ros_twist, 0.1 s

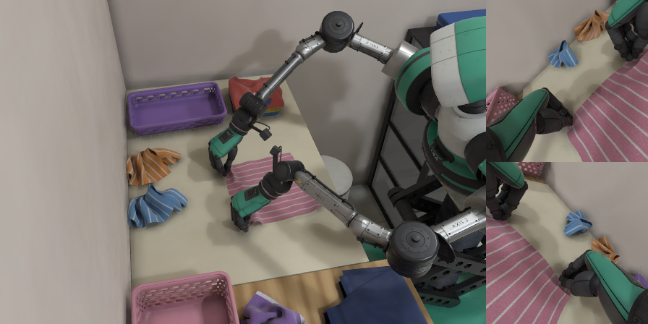R 692 -205 775, 0 0 -100, 95 31 0, 0, tips 15 47 124, 23 52 126, 5 47 125, -13 47 121, -28 49 110. L 670 -7 776, 1 0 -100, -99 11 -1, 0, tips 13 -45 125, 17 -53 126, 4 -48 126, -12 -47 122, -28 -49 109. Base. Camera 835 783 1772, -14 -71 -69, -98 20 0

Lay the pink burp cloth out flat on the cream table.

right_twist: {linear: {x: 0.002, y: 0.000, z: 0.014}, angular: {x: 0.00, y: 0.00, z: 0.00}}
right_gripper: {position: 0.000}
right_thumb: {thumb_x: 0.000, thumb_y: 0.000, thumb_z: 0.000}
right_index: {index_x: 0.000, index_y: 0.000, index_z: 0.000}
right_middle: {middle_x: 0.000, middle_y: 0.000, middle_z: 0.000}
right_ring: {ring_x: 0.000, ring_y: 0.000, ring_z: 0.000}
right_little: {little_x: 0.000, little_y: 0.000, little_z: 0.000}
left_twist: {linear: {x: 0.003, y: -0.002, z: 0.008}, angular: {x: 0.00, y: 0.00, z: 0.00}}
left_gripper: {position: 0.000}
left_thumb: {thumb_x: 0.000, thumb_y: 0.000, thumb_z: 0.000}
left_index: {index_x: 0.000, index_y: 0.000, index_z: 0.000}
left_middle: {middle_x: 0.000, middle_y: 0.000, middle_z: 0.000}
left_ring: {ring_x: 0.000, ring_y: 0.000, ring_z: 0.000}
left_little: {little_x: 0.000, little_y: 0.000, little_z: 0.000}
cmd_vel: {linear: {x: 0.000, y: 0.000}, angular: {z: 0.00}}
